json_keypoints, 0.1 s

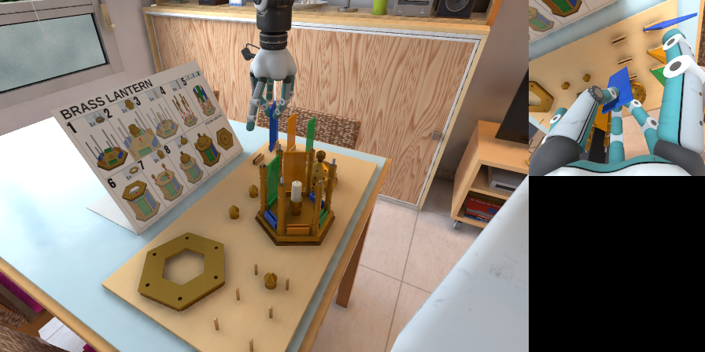R 665 -129 192, 1 0 -100, -81 -59 -1, 3, tips 0 -8 147, 93 -31 143, 7 8 147, -6 8 148, -94 -30 142. Camera 146 329 488, 63 -52 -58, -64 -77 -1
{"arm": {"points": [663.6, -129.1, 312.4, 674.0, -122.3, 192.5, 655.4, -135.9, 192.3], "thumb": [0.0, -7.9, 146.6], "index": [93.4, -30.6, 142.9], "middle": [6.9, 8.4, 147.0], "ring": [-6.0, 7.8, 147.6], "little": [-94.2, -30.5, 142.2]}}

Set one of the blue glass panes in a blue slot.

{"arm": {"points": [616.9, -126.3, 347.1, 623.5, -118.5, 227.1, 610.2, -133.5, 227.1], "thumb": [0.0, -2.0, 143.0], "index": [93.6, -30.4, 143.4], "middle": [3.1, 3.4, 143.7], "ring": [-1.1, 0.8, 142.8], "little": [-93.8, -30.3, 142.4]}}
